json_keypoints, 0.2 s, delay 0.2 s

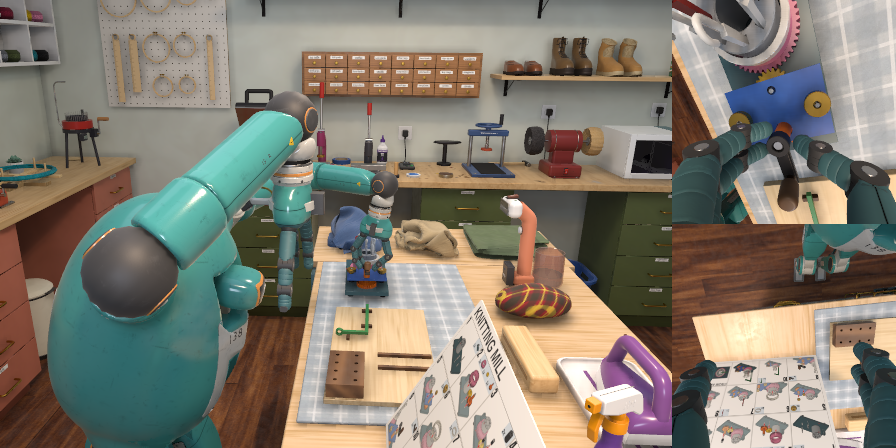R 307 -257 1219, 0 0 -100, 0 100 0, 126, tips 0 -75 146, 12 74 147, -12 74 147. L 402 418 973, -15 2 -99, 95 -28 -15, 21, tips 0 17 143, 12 -19 146, -12 -23 147. Base. Camera 435 -990 1540, -9 95 -30, 100 9 1
{"right": {"points": [306.2, -257.7, 1338.7, 306.5, -330.3, 1218.5, 306.8, -184.2, 1219.0], "thumb": [0.0, -74.9, 145.6], "index": [11.5, 73.7, 146.7], "middle": [-11.5, 73.7, 146.7]}, "left": {"points": [419.3, 415.2, 1092.0, 421.1, 412.0, 970.3, 382.1, 423.5, 976.4], "thumb": [0.0, 17.3, 142.8], "index": [11.5, -19.0, 145.8], "middle": [-11.5, -22.9, 146.6]}, "base": [0.0, 0.0, 0.000]}

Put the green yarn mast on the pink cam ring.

{"right": {"points": [306.2, -257.7, 1338.6, 306.5, -330.3, 1218.4, 306.8, -184.2, 1218.9]}, "left": {"points": [419.6, 414.9, 1096.2, 425.8, 410.4, 973.8, 378.1, 424.4, 981.2], "thumb": [0.0, 24.1, 145.1], "index": [11.5, -23.8, 146.4], "middle": [-11.5, -23.8, 146.6]}}
